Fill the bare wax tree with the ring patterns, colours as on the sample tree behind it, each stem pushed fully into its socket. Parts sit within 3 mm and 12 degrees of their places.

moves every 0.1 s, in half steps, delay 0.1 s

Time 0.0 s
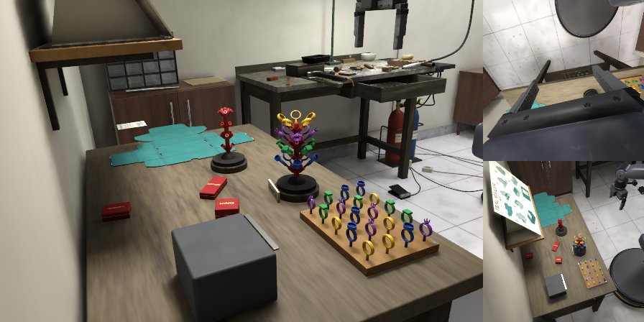C521 R581522478500600500546500411110e648428441

hold
B501496500
B504485500
B508471500
B511459500
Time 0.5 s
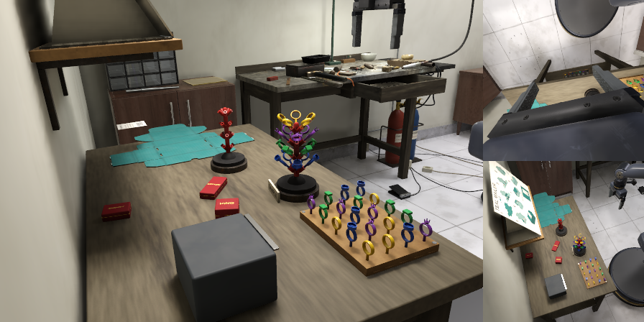C521 R579522481500600500546500411110e647428443

B513450500
B514445500
B515443499
B514445499
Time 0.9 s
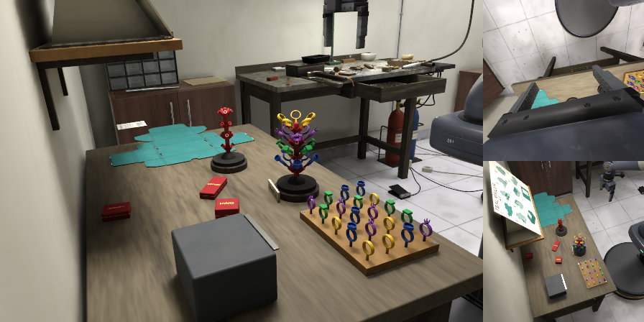C521 R564522499500600500546500411110e633428459

B512453500
B510464500
B507476500
hold
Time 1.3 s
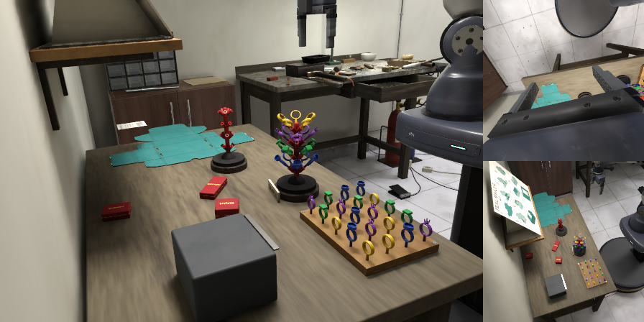C521 R550522514501600500546500411110e618428475

hold
hold
hold
hold
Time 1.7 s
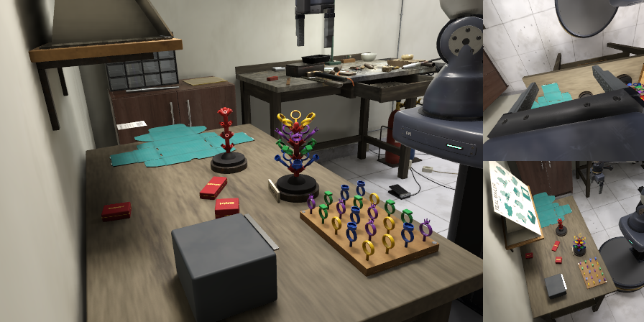C521 R550522514500600500546500411110e617428476

hold
hold
R501504486502488504460
R501510466501474506460
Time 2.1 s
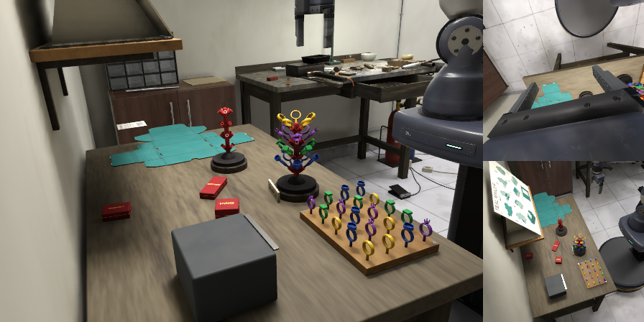C521 R550522514500600500547500412109e617428476

R504518438505454513460
R504528414508434517460
R507534392512418521460
R506538378516406524460
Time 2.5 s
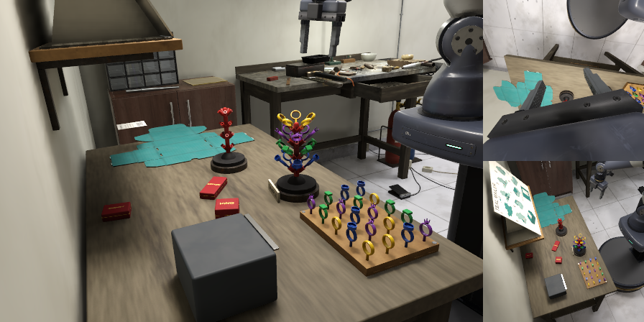C521 R550527498489599503577510437074e624427471

R507540372522402522460
R505542368526400523467
R503540372526404523500
R502540376528408521500
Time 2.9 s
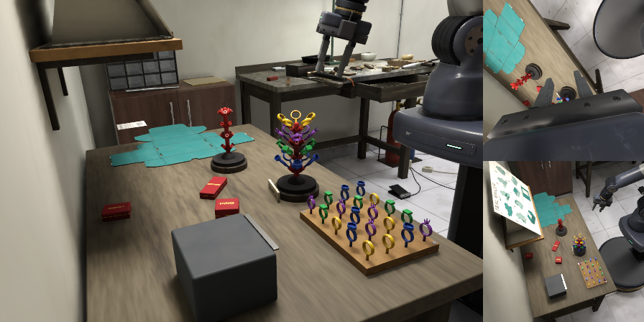C521 R552536471470595505595530507038e635427470

R502542378532410521500
R502542382532414521500
R501540392530424519500
R499536405526434517500
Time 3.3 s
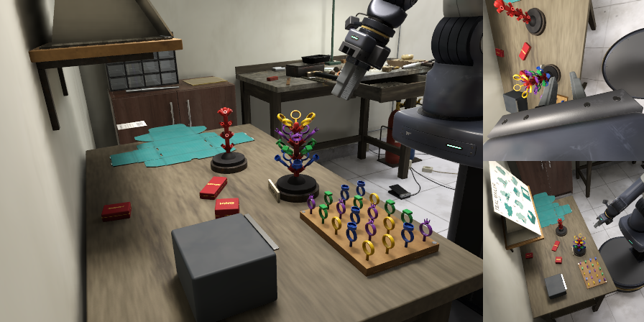C521 R553545446453588502564533570027e629427470

R498534415523440514500
R498534421521444514500
R497532425521448516500
R497536425520446518500
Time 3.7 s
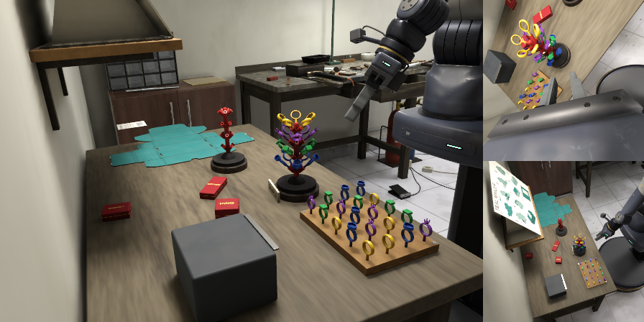C521 R553552428444583494524523595027e617428460

R495538427520444520500
R495542427520444520500
R497544431516448520500
R496544441512456519500
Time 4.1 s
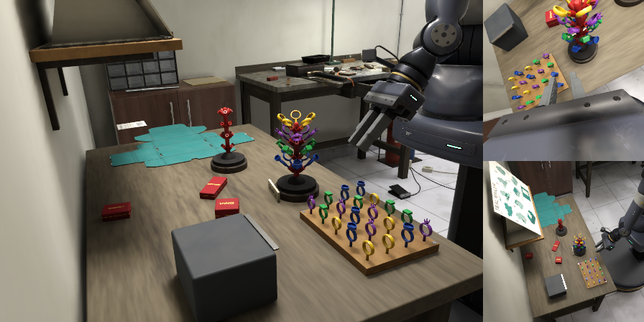C521 R552561412438576482481507598027e605434443

R498540462509470513500
R500534482503484506500
R500522496
R500512500
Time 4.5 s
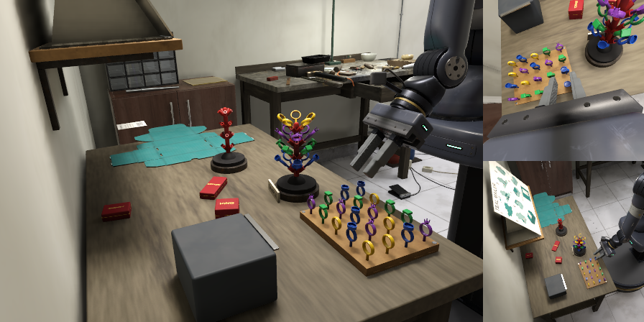C521 R552570405436572474463500593027e597443429

R500504502
hold
hold
hold
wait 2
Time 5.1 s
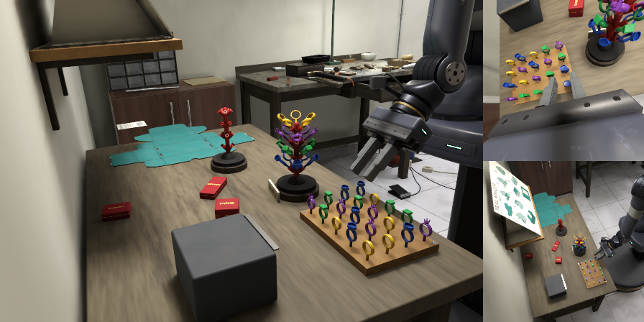C521 R552571405436572474463500593027e595445427

R500498502
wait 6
R500508504
R499518506500500502500
R500526504
R502530502
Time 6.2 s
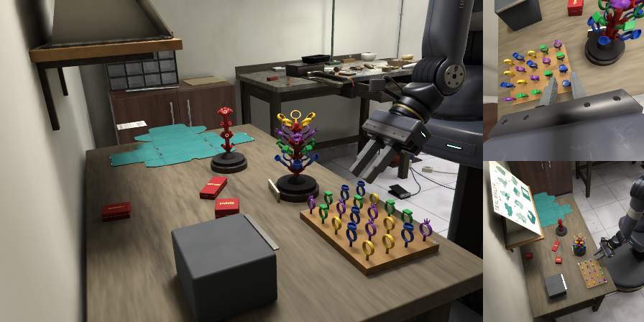C521 R552573405435572474463500593027e594446426

R500526502
R500522502
R500514502
R500508502
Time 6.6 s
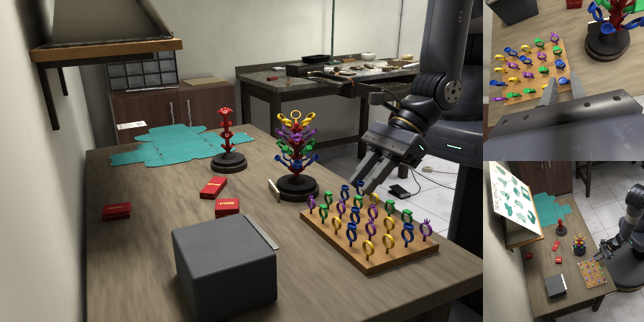C521 R552579405435572474463500593027e590452420

hold
hold
R502498502500500500493
hold
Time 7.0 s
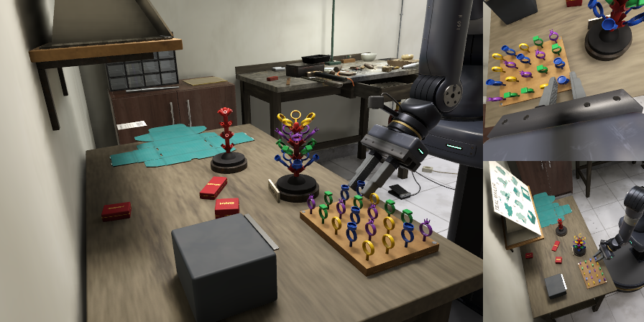C521 R552580405435572474463500593027e589453419

hold
hold
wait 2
R500482502
R500460502
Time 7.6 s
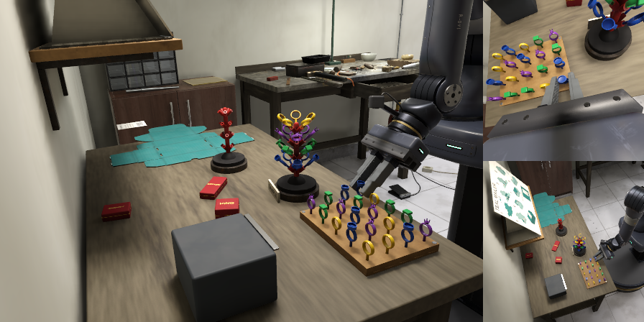C521 R552580405435572474463500593021e589453419

R499434506498504498500
R497418510497512494500
R492416521491524489500
R487422531483536484500
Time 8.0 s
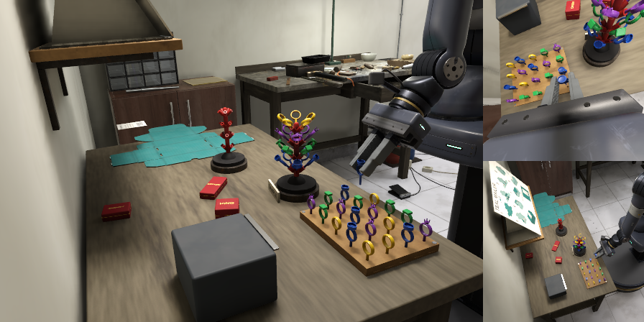C521 R552567406436573476467502594021e598441432

R487436533481540484500
R487446531481538484500
R485454529481536486500
R485456531481538486500
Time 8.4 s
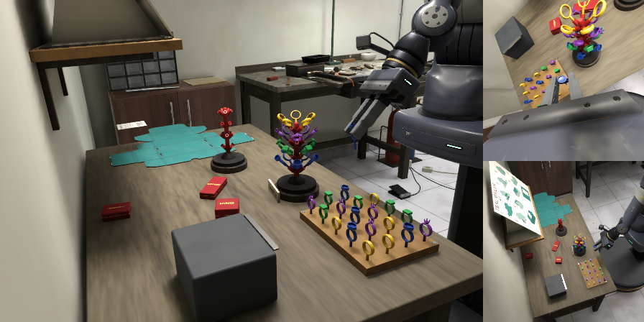C521 R549552412439577483494517598021e610431450

R485458535481542484500
R480458540477546484500
R475460548472554481500
R468460557466566477500
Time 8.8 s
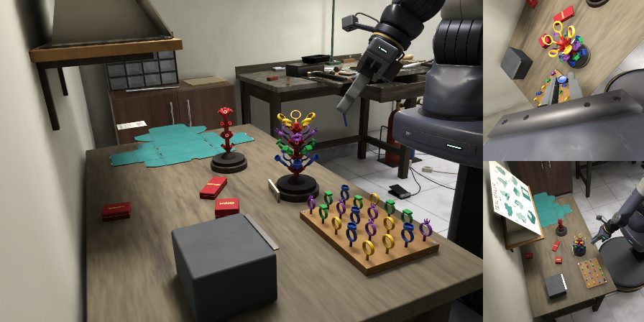C521 R545543419443582489526530592021e617428460

R461466567462576474500
R457476572463584472500
R450492577463592472500
R446508577465592472500
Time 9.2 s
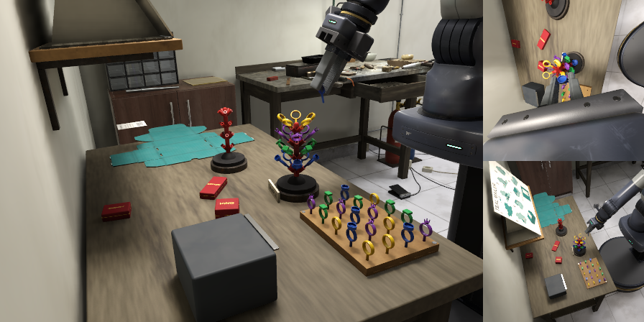C521 R536535433455589495575540552021e620428465

R442526579467594473500
R440538578473596473500
R438552576478594474500
R434562576480596474500
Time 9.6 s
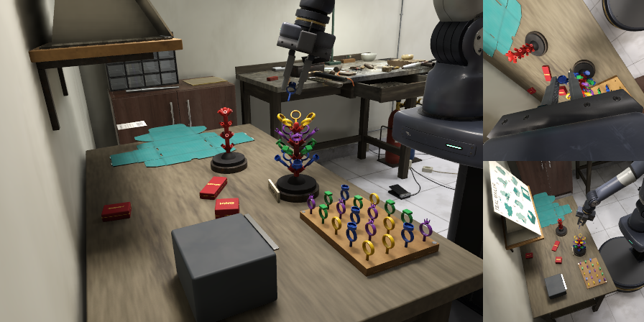C521 R524540450473596498594526480021e604430465

R434568574484594474500
R439568566490584477500
R451562551496568481500
R462550536497550486500
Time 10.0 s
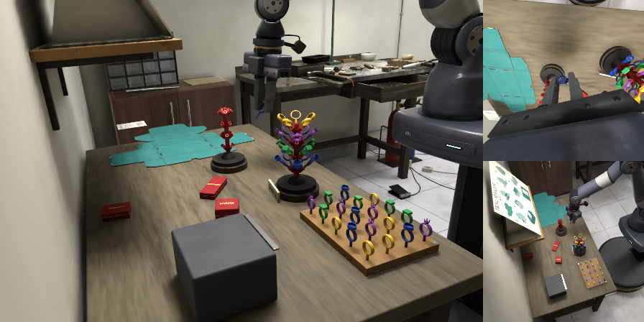C521 R510555465491600499562504422021e579441468

R472536521499532492500
R479526512500518496500
R490516503
R494508499
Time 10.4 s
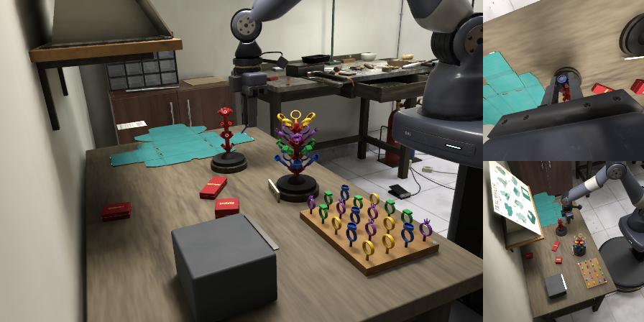C521 R503564471499600499538499408021e568450471

hold
hold
R502500500500500500500
hold
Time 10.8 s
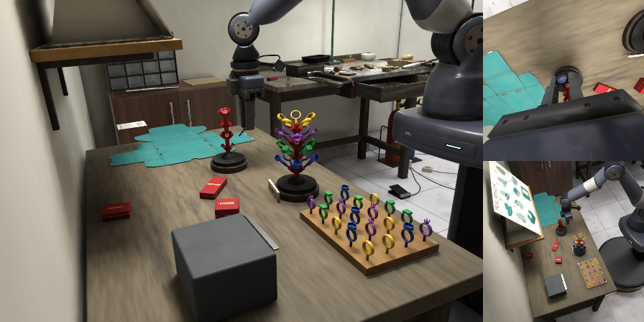C521 R502565471499600499538500407021e567451471

hold
R502498500
hold
hold
hold
hold
R502498500
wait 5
R498504498
R494508495
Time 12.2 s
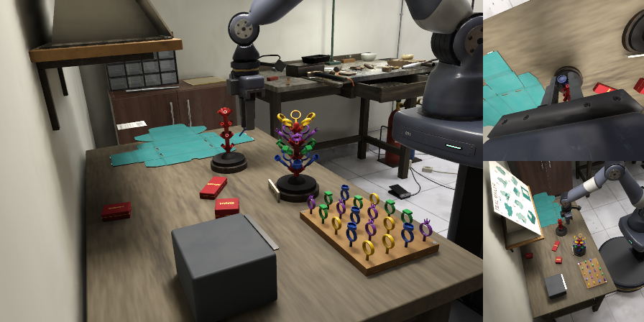C521 R502565471499600499538500407021e567451471

R490512495
R490510497498500500500
R494506499
R500500500
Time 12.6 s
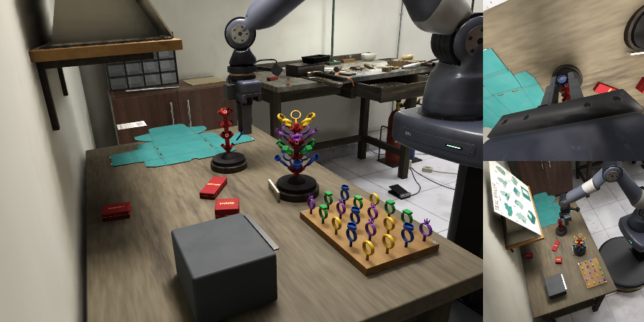C521 R500567470499600498538499407021e564453470

hold
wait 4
R500502502
R496504502
R496504500
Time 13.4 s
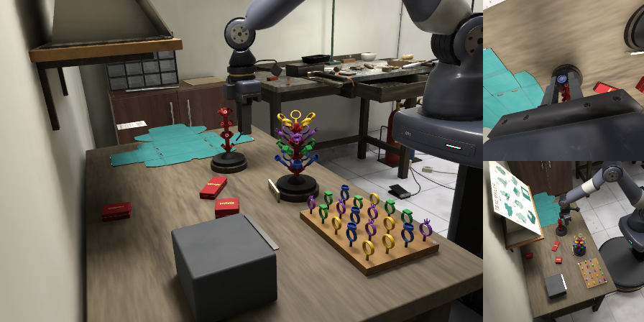C521 R500568470499600498538499407021e564453470

R496504498
R496504498
R496504500
hold
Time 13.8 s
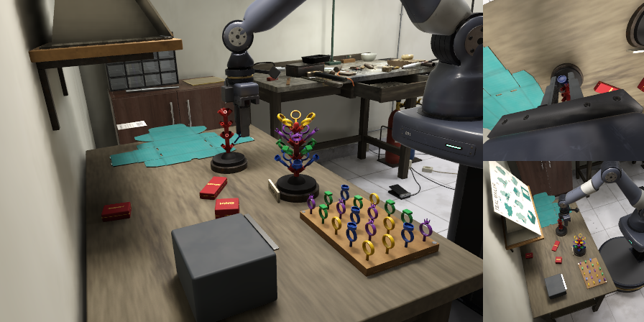C521 R498569469499600498538499407021e563455470

hold
hold
R498502498
R496504498
R494506497
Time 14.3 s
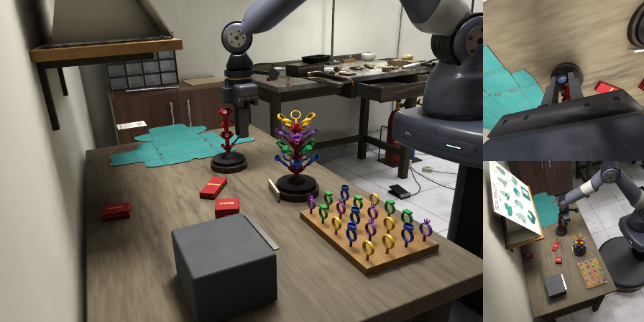C521 R498569469499600498538499407021e562455470

R496506498
R498504498
hold
R500498500
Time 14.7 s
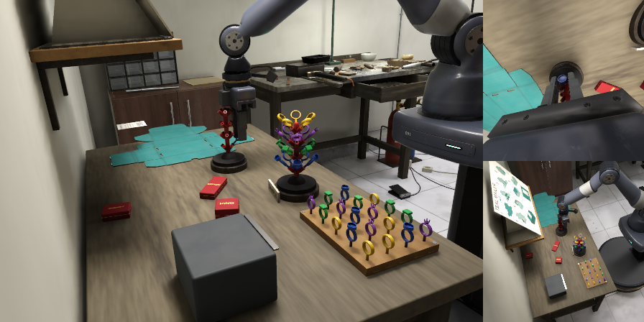C521 R497571469499600498538499407021e561457470

hold
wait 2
R500500500
R498502500
hold
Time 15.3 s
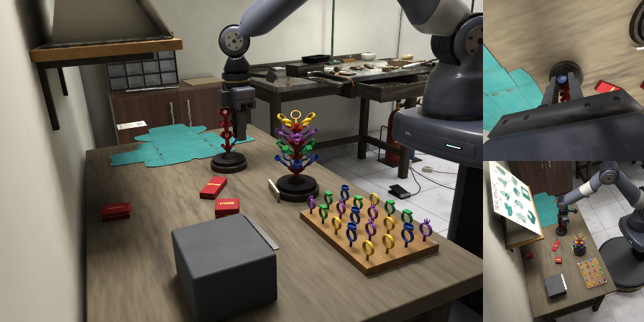C521 R496571469499600498538499407021e561457470

hold
hold
R502500500500500500506
hold
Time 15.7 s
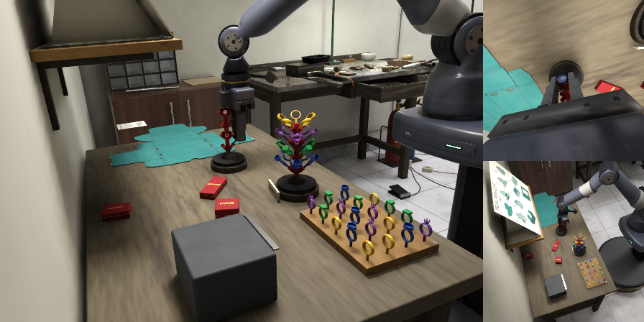C521 R496571468499600498538499407021e561457470

hold
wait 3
R508484503
R514466503
R520454500500492502500
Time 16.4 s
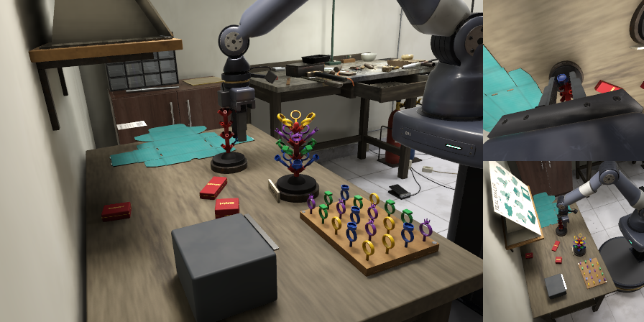C521 R497570469500600498538499407027e561456470

R529450493502480504500
R543444474503458510500
R557442455504436517500
R566442440508416521500
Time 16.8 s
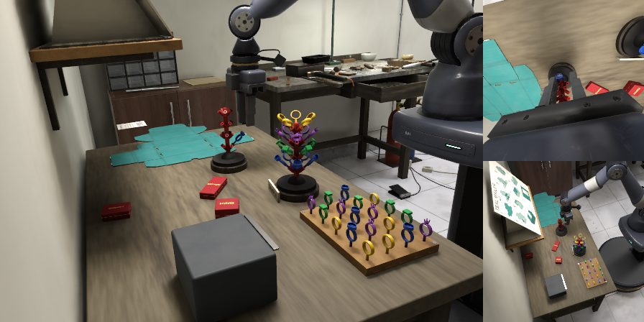C521 R502560466496600499552501415027e571447469

R569444434512408523500
R571448431516406524500
R571454429520406524500
R570462425524406524500
